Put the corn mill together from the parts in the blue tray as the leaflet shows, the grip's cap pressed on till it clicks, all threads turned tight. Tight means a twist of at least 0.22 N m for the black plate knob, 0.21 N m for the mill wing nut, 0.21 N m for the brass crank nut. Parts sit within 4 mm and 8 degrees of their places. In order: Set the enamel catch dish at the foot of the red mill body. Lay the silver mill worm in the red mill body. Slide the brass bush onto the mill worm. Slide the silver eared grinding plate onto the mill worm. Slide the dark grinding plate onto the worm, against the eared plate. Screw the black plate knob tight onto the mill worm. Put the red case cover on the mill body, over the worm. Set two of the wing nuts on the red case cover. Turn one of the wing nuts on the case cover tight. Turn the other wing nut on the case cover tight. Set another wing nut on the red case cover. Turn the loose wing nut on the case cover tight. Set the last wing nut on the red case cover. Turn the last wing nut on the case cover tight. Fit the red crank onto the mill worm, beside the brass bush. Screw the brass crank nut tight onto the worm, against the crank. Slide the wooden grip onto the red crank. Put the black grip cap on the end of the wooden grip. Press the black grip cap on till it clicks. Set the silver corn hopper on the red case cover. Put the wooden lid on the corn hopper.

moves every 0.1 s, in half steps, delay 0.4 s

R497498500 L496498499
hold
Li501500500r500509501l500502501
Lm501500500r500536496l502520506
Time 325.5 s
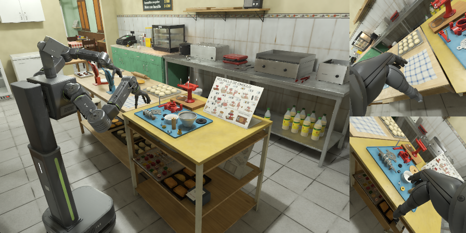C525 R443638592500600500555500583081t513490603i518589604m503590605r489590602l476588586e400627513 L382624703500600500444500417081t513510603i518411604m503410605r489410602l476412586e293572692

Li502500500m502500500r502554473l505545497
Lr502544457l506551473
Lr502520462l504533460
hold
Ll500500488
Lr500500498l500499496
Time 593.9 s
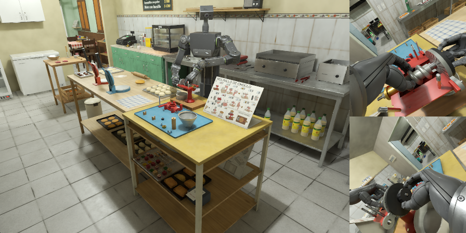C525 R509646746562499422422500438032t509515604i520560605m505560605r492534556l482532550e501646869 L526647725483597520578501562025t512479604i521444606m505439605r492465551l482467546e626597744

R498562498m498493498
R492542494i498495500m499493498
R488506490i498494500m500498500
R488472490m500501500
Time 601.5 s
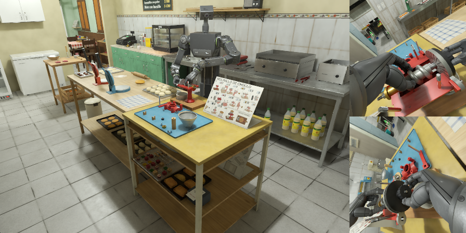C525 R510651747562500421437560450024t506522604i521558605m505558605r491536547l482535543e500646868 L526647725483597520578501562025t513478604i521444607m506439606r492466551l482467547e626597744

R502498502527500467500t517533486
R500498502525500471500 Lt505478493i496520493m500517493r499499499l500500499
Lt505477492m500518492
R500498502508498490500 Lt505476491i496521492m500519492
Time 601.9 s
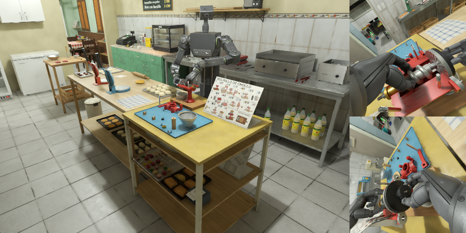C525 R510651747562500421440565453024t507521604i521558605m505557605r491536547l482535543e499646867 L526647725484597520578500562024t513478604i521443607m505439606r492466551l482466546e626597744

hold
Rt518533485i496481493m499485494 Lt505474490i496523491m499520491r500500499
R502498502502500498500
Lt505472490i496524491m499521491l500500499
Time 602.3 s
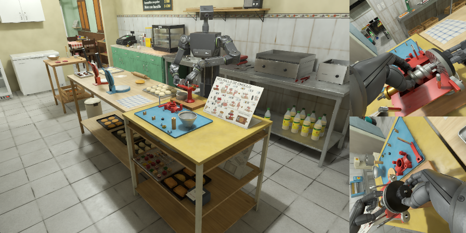C525 R510651747562500421450578462024t507521604i521558605m505557605r491536547l482535543e497644865 L526647725484597520578500562024t513477604i521443607m506439606r491465550l482466545e626597744

hold
Rt519533485 L502498502500500500500t506471488i496525490m500522490r500499499l500499499
Lt506470487m500523489
Lt506469487i495526489
R500498502
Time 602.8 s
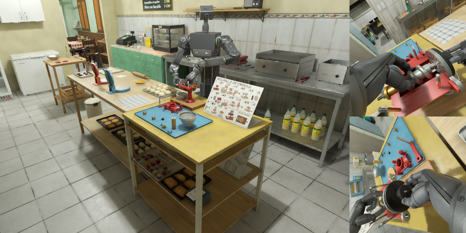C525 R510651747562500422451578462023t507521604i521558605m505557605r491536547l482535543e497644865 L526647725484597520578500562023t512477604i521443607m505439606r491465549l482466544e626597744

Lt507468485r500500499
Rm500488495
Rt512527490i497484495m500491496 Lt505477491i493516493m496517493
Rt504509498i498495499m500497499 Lt502492498i497505498m498506498
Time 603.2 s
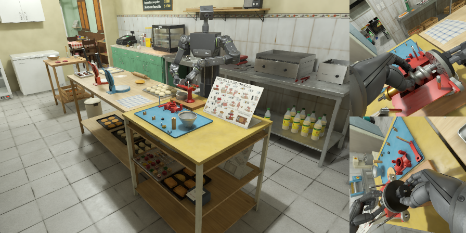C525 R510651747562500422451579462024t512520604i521559605m504556604r491536547l482535543e497644865 L526646725484597520579500562019t512476604i524448606m509440605r491464548l482465544e625597744

Rt500499500i500501500m500501500 Lt500501500i501500500m500499500r500500501
Rt500499500i500501500m500501500 Lt501502500i502500500
Rt501498500i500502500m500501500 Lt501503500i500499500m501498500
Rt502498500i500502500m500502500 Lt500503500i499499499m501498500
Rt502494500i500505500m500505500r500499501l500500501 Lt500506501i499494499m500495500r500500501l500501501
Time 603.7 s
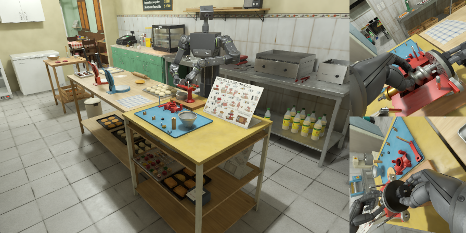C525 R510651747562500422451579462027t510519604i521560605m504557605r491536547l482535543e497644865 L526646725484597520579500562020t511476603i524447606m509439605r492464548l482465544e625597744

Rt502490500i500510500m501513500r500499504l501498502 Lt501513501i498485499m499489500r500500502l500501503
Rt501492500i499508500m501511500r500499503l500498504 Lt501515501i498483499m497489500r500502505
Rt500496500i499503500m501506500r500499505l500499503 Lt501508500i496489499m496492499l500500503
Rt500499500r500499504l500500502 Lt500502500i497498500m496496500r500500503
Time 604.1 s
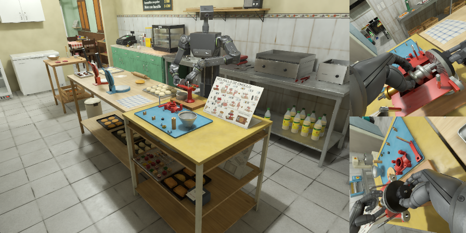C525 R510651747562500422452579462033t512516604i521563605m504560605r491536547l482535543e497644865 L526647725484597520578500562028t512480604i524444605m510436605r492464549l482465544e626597744

Rr500499504l501500501 Lt500498500i498502501r500500502
Rr500500502l501500501 Li499503501m499501500l500500501
Rl500500501 L500500502
Rr500500501l500500501 Lm500502500r500500501l501501502
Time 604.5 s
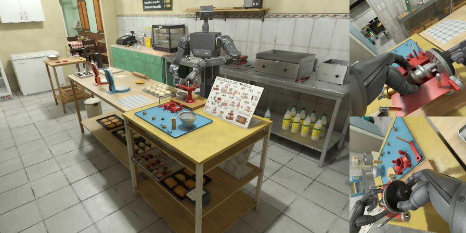C525 R510651747562500422452579462049t512509604i520570605m505570605r491534553l482533547e497644865 L526647725484597520578500562052t513491604i521428605m506425605r492466553l481466547e626597744

Rl500500501
Rl500500501
Rl500500501 Lm500502501
Rl501500501
R498498506 L502496502
R493498514 L504488502m500502500
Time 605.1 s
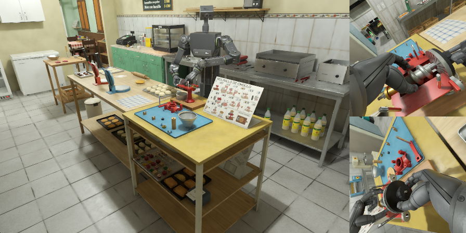C525 R510651747562500422452579462049t512508604i520569605m505570605r491534556l482533549e497644865 L526647725484597520578500562049t513490605i520431606m505426605r492466555l482467550e626597744

R481498527l500500501 L506474500500500502500
R470498543 L506454498m500501500
R476498565t500495500i500506500m500506500 L508440496m500502500
R503500588t500489500i500512500m500511500 L512432494m500503500
R527500597t500487500i500513500m500513500 L524424487
R543498595 L539414481
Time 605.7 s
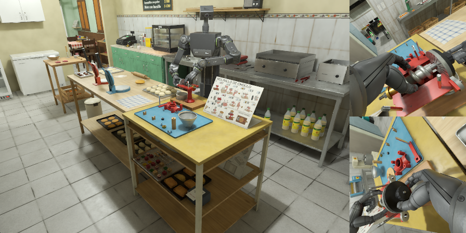C525 R509651748562500422452579462049t512508604i520569605m505570605r491534556l482533550e496644867 L526646724483597520578501562048t513490605i520431606m505428605r492466555l482467550e626597744

R543498577 L555406470
R534498555 L569408462
R523500533e505496530 L576432455
L578470455e554478510
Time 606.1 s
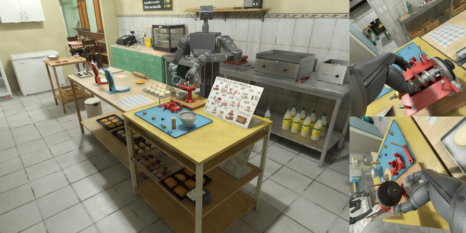C525 R507651761562501421451579462068t512499605i520580606m505580605r491534556l482533550e495643879 L528635723483596520578501562046t513490605i520431606m505430605r492466555l482467550e629592743

R504500508 L569500462
L551512472
L531510485
L516506493
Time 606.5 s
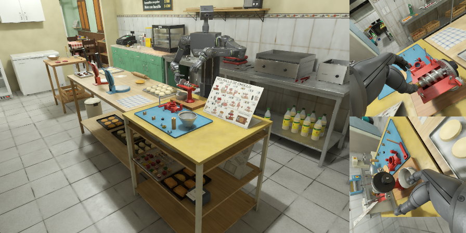C525 R513651771562501421451579462076t512495604i520584605m505584605r491534556l482533550e498643889 L539621717483596520578501562046t513490605i520431606m505431605r492466555l482467550e637586743

L506502500
hold
hold
hold
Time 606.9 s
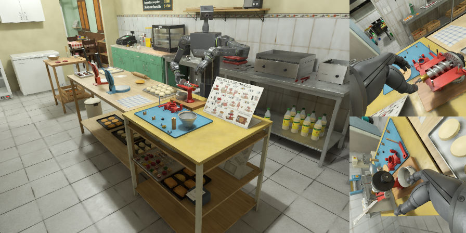C525 R514651772562500422452579462076t512495604i520584605m505584605r491534556l482533550e498642890 L548621711483596520578501562046t513490605i520431606m505431605r492466555l482467550e644585745

B500502499
B499504498
L502498502 B499507496
B499510495
B498514493
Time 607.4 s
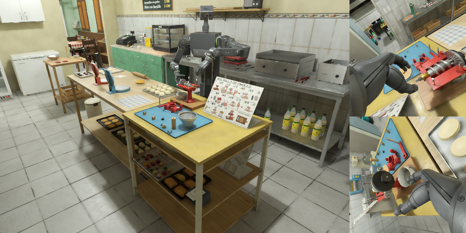C525 R514651772562500422452579462076t512495604i520584605m505584605r491534556l482533550e498642890 L549622711483596520578501562046t513490605i520431606m505431605r492466555l482467550e644585745

B497516492
B497519490
B497522489
B497525487
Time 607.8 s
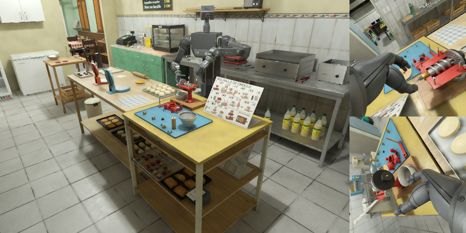C525 R516651772561500421451579463076t512495604i520584605m505584605r491534556l482533550e501642890 L550622710483596520579501561046t513490605i520431606m505431605r492466555l482467550e645585743

B497528485
B496531484
B495533483
B495536482
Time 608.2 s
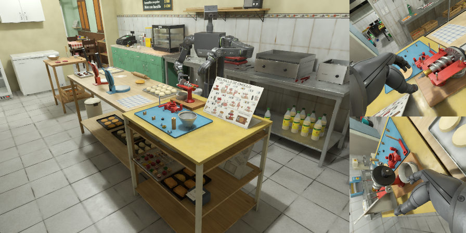C525 R521651770558500419450579464076t512495604i520584605m505584605r491534556l482533550e509642889 L554621708484596521581501558046t513490605i520431606m505431605r492466555l482467550e650585739

B495539480
B495541479
B495543478
B495546476
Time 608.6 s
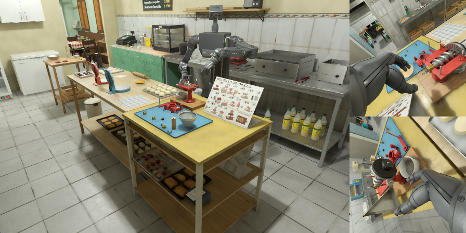C525 R531651767554500416448579467076t512495604i520584605m505584605r491534556l482533550e527642887 L560622703485596522584501554046t513490605i520431606m505431605r492466555l482467550e658585727

B494548475
B494550474
B493552473
B493554472
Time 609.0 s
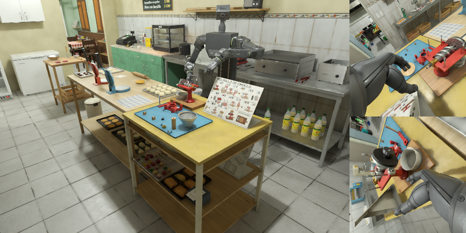C525 R542651763548500412446579471076t512495604i520584605m505584605r491534556l482533550e547642882 L566622697487596523588501548046t513490605i520431606m505431605r492466555l482467550e666585715

B493556471
B493558470
B493560469
B493562469
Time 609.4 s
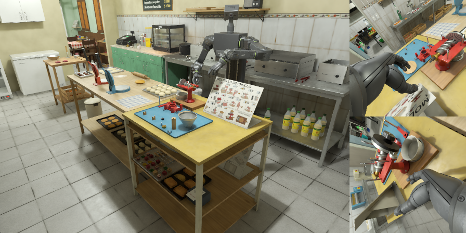C525 R555651757540500409444579475076t512495604i520584605m505584605r491534556l482533550e570642876 L574622690488596524591501540046t513490605i520431606m505431605r492466555l482467550e675585699

B493563468
B493564467
B493565466
B492567466
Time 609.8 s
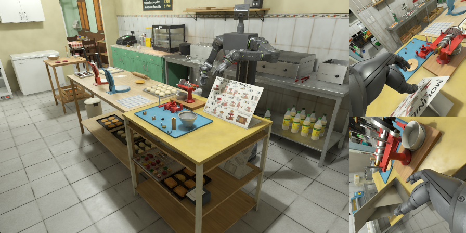C525 R568651750533500406442579480076t512495604i520584605m505584605r491534556l482533550e588642869 L581622681490596525594501533046t513490605i520431606m505431605r492466555l482467550e681585685

B492568465
B492568465
B492569465
B492570464
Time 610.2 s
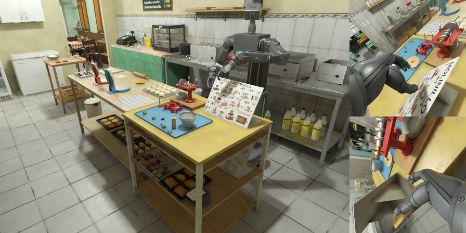C525 R582651740523500403440579486076t512495604i520584605m505584605r491534556l482533550e615642856 L588622670493596525597501523046t513490605i520431606m505431605r492466555l482467550e688585663

B492570463
B492570464
B492570464
B492571464
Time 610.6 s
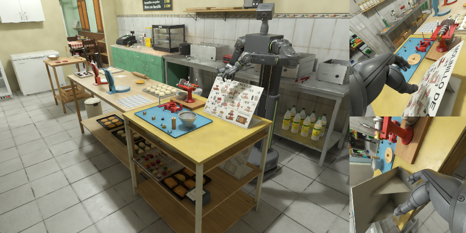C525 R599651726511500401439579493076t512495604i520584605m505584605r491534556l482533550e648642834 L596622656496596526599501511046t513490605i520431606m505431605r492466555l482467550e695585634

B492571463
B492571463
B492570464
B492570465
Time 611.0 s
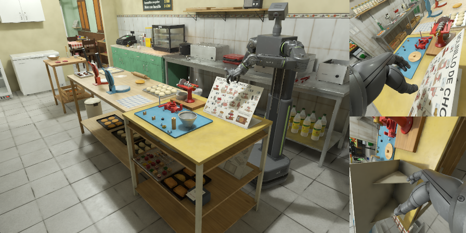C525 R611651713501500400439579500076t512495604i520584605m505584605r491534556l482533550e667642819 L601622644499596526600501501046t513490605i520431606m505431605r492466555l482467550e697585616

B493569465
B493568464
B492568465
B492567466
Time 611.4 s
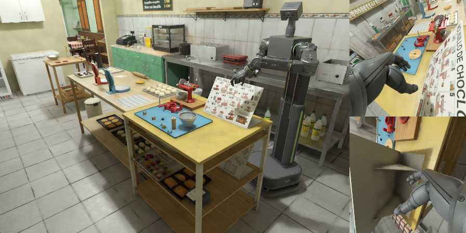C525 R622651698490500400439579506076t512495604i520584605m505584605r491534556l482533550e690642797 L605622629502596526600501490046t513490605i520431606m505431605r492466555l482467550e698585591

B493565466
B493564467
B492563467
B492562468
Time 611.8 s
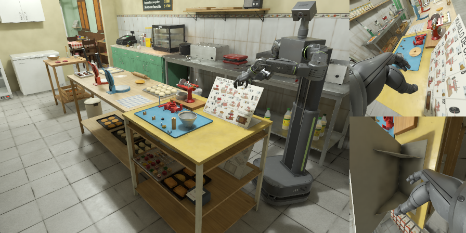C525 R632651681479500402440579513076t512495604i520584605m505584605r491534556l482533550e710642772 L607622615505596526598501479046t513490605i520431606m505431605r492466555l482467550e695585567

B493561469
B493559470
B493557471
B494555472
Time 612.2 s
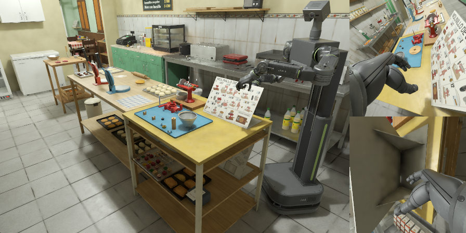C525 R639651665470500405442579519076t512495604i520584605m505584605r491534556l482533550e727642748 L608622602507596526595501470046t513490605i520431606m505431605r492466555l482467550e691585545

B494553473
B494550474
B494548475
B494547476
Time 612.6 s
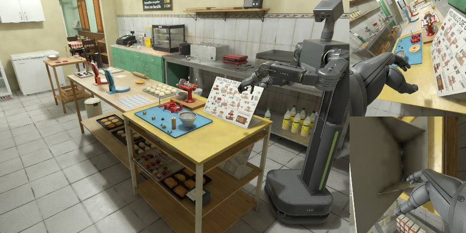C525 R645651648460500408444579525076t512495604i520584605m505584605r491534556l482533550e742642718 L608622588510596525592501460046t513490605i520431606m505431605r492466555l482467550e683585521

B494544477
B495542478
B495539480
B495537481
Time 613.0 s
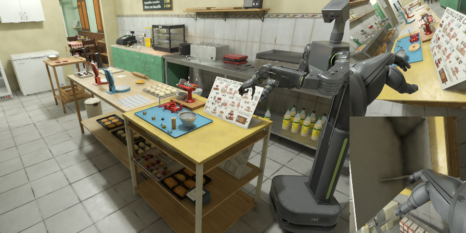C525 R648651636454500411446579529076t512495604i520584605m505584605r491534556l482533550e748642702 L607622579511596524589501454046t513490605i520431606m505431605r492466555l482467550e678585509

B496534482
B496531484
B496528485
B497526487
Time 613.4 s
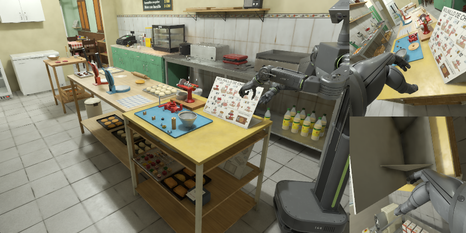C525 R650651625448500414448579532076t512495604i520584605m505584605r491534556l482533550e755642683 L605622571513596523586501448046t513490605i520431606m505431605r492466555l482467550e671585495

B497523488
B497520490
B498517491
B498514493
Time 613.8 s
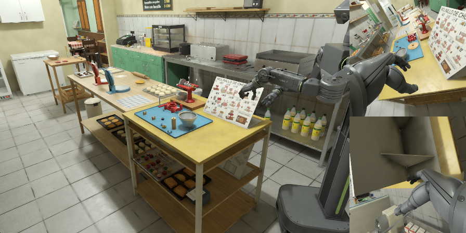C525 R651651616444500417449579535076t512495604i520584605m505584605r491534556l482533550e759642667 L603622564514596522583501444046t513490605i520431606m505431605r492466555l482467550e664585484

B498511494
B499508496
B500505497
B500503499
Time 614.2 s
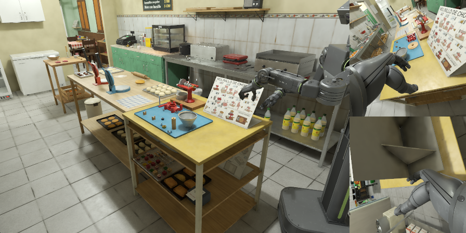C525 R651651611442500419450579536076t512495604i520584605m505584605r491534556l482533550e760642660 L602622561515596522581501442046t513490605i520431606m505431605r492466555l482467550e662585479

B500502499
B501505498
B502509496
B504513494
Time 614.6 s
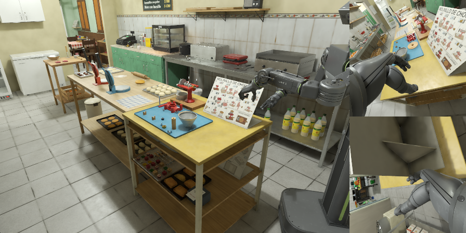C525 R651651609441500419451579537076t512495604i520584605m505584605r491534556l482533550e761642656 L602622559515596522581501441046t513490605i520431606m505431605r492466555l482467550e660585477

B505517492
B506521491
B507525489
B508528487
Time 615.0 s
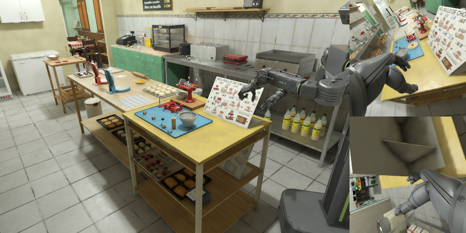C525 R650651608440500420451579537076t512495604i520584605m505584605r491534556l482533550e760642653 L600621559515597522580501440046t513490605i520431606m505431605r492466555l482467550e657585475

B509532485
B510535484
B511538483
B512542481
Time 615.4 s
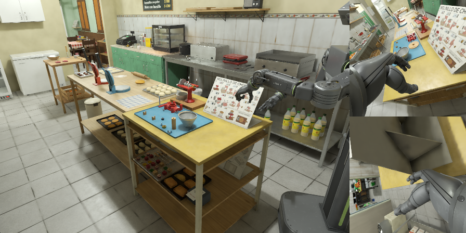C525 R646651603438500422452579538076t512495604i520584605m505584605r491534556l482533550e758642646 L595622555516596521578501438046t513490605i520431606m505431605r492466555l482467550e651585470

B513545480
B514548478
B515551477
B516553476
